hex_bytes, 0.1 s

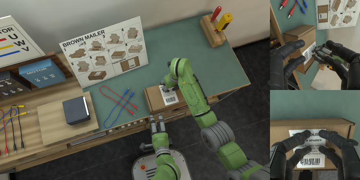R 187 1002 343, 0 100 1, 96 0 27, 14, tips 19 -15 146, 18 15 146, -18 15 147, -18 -15 147. L 94 915 147, -11 47 88, -6 -88 46, 40, tips 18 28 147, 18 -28 147, -18 -28 146, -18 28 147. Base. Camera 1092, 0 95 31, 100 0 0

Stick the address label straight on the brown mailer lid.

7C780079F800800800E2A7F17F77F680080080080080080080080080080080180D800800800AED800800800800800800800800800800800800800800800
